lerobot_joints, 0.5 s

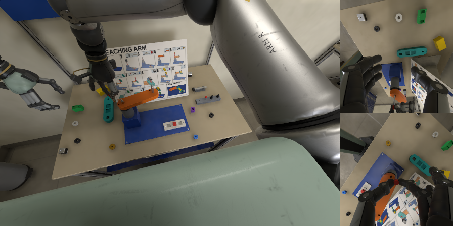R joints 113 -9 -104 71 -71 35 132, 492 164 1092, -13 16 -98, 73 68 2, 6, tips 0 -13 144, 23 78 145, 0 11 146, -23 78 145. L joints 129 55 -136 87 -74 37 -75, 534 398 1072, -5 -27 -96, 98 -22 1, 65, tips 0 42 145, 23 -41 146, 0 -40 147, -23 -40 147. Torso joints 777. Base. Camera 121 -11 1487, 49 -11 -86, -22 -98 0
{"right_j1.pos": 112.9, "right_j2.pos": -9.3, "right_j3.pos": -103.5, "right_j4.pos": 71.3, "right_j5.pos": -71.0, "right_j6.pos": 35.1, "right_j7.pos": 132.3, "right_grip.pos": 5, "right_thumb_x.pos": 0.0, "right_thumb_y.pos": -12.8, "right_thumb_z.pos": 144.1, "right_index_x.pos": 23.0, "right_index_y.pos": 78.2, "right_index_z.pos": 144.6, "right_middle_x.pos": 0.0, "right_middle_y.pos": 10.7, "right_middle_z.pos": 145.8, "right_ring_x.pos": -23.0, "right_ring_y.pos": 77.5, "right_ring_z.pos": 145.3, "left_j1.pos": 128.8, "left_j2.pos": 55.1, "left_j3.pos": -135.5, "left_j4.pos": 87.1, "left_j5.pos": -74.0, "left_j6.pos": 36.6, "left_j7.pos": -74.6, "left_grip.pos": 52, "left_thumb_x.pos": 0.0, "left_thumb_y.pos": 42.3, "left_thumb_z.pos": 145.0, "left_index_x.pos": 23.0, "left_index_y.pos": -40.5, "left_index_z.pos": 146.2, "left_middle_x.pos": 0.0, "left_middle_y.pos": -40.4, "left_middle_z.pos": 146.6, "left_ring_x.pos": -23.0, "left_ring_y.pos": -40.4, "left_ring_z.pos": 146.8, "t1.pos": 776.5, "forward.pos": 0.0, "left.pos": 0.0, "turn_left.pos": 0.0}

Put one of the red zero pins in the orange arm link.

{"right_j1.pos": 112.1, "right_j2.pos": -5.2, "right_j3.pos": -102.6, "right_j4.pos": 77.9, "right_j5.pos": -69.9, "right_j6.pos": 32.5, "right_j7.pos": 135.0, "right_grip.pos": 0, "right_thumb_x.pos": 0.0, "right_thumb_y.pos": 1.6, "right_thumb_z.pos": 137.7, "right_index_x.pos": 23.0, "right_index_y.pos": 77.8, "right_index_z.pos": 144.8, "right_middle_x.pos": 0.0, "right_middle_y.pos": -12.0, "right_middle_z.pos": 134.7, "right_ring_x.pos": -23.0, "right_ring_y.pos": 77.4, "right_ring_z.pos": 145.3, "left_j1.pos": 128.8, "left_j2.pos": 55.1, "left_j3.pos": -135.6, "left_j4.pos": 87.0, "left_j5.pos": -74.1, "left_j6.pos": 36.7, "left_j7.pos": -74.7, "left_grip.pos": 52, "left_thumb_x.pos": 0.0, "left_thumb_y.pos": 42.2, "left_thumb_z.pos": 144.9, "left_index_x.pos": 23.0, "left_index_y.pos": -41.5, "left_index_z.pos": 146.2, "left_middle_x.pos": 0.0, "left_middle_y.pos": -40.4, "left_middle_z.pos": 146.6, "left_ring_x.pos": -23.0, "left_ring_y.pos": -41.3, "left_ring_z.pos": 146.7, "t1.pos": 775.9, "forward.pos": 0.1, "left.pos": -0.1, "turn_left.pos": 0.0}
